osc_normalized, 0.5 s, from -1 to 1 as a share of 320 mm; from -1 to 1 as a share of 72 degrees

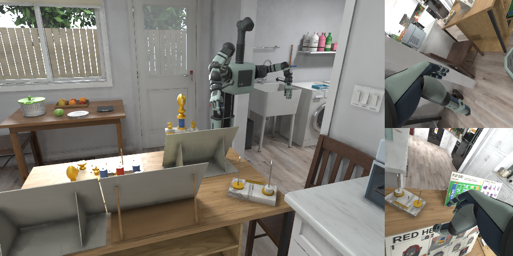R 552 -551 1139, 31 19 -93, 54 -84 0, 34, tips 12 8 105, 13 71 105, 5 37 62, -8 34 56. L 221 403 1046, 0 1 -100, -77 64 0, 81, tips 13 10 103, 18 -89 104, 3 -90 105, -11 -90 102. Base. Camera 1538 -1350 1507, -80 50 -34, 53 85 1

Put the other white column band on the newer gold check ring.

[-0.004, -0.003, 0.000, 0.000, 0.000, 0.000, 0.17, 0.000, 0.000, 0.000, 0.000, 0.000, 0.000, 0.000, 0.000, 0.000, 0.000, 0.000, 0.000, -0.003, -0.003, 0.002, 0.000, 0.000, 0.000, -1.00, 0.000, 0.000, 0.000, 0.000, 0.000, 0.000, 0.000, 0.000, 0.000, 0.000, 0.000, 0.000, -0.061, -0.252, 0.003]
